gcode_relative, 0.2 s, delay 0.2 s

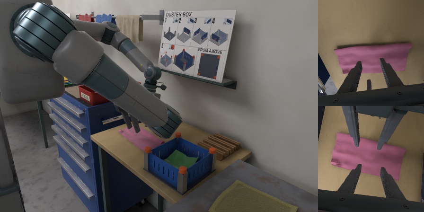R 452 64 923, 29 1 -96, 14 -99 4, 54. L 526 92 922, -25 -4 -97, 14 -99 0, 52. Base. Camera -32 -847 1428, 54 77 -36, 82 -57 1

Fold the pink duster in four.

T1 G91 G1 X0.1 Y0.6 Z-0.1 A0.1 B0.1 C-0.5 S53.9
T2 G91 G1 X0.5 Y-1.2 Z-0.3 A0.1 B0.2 C-0.6 S52.0
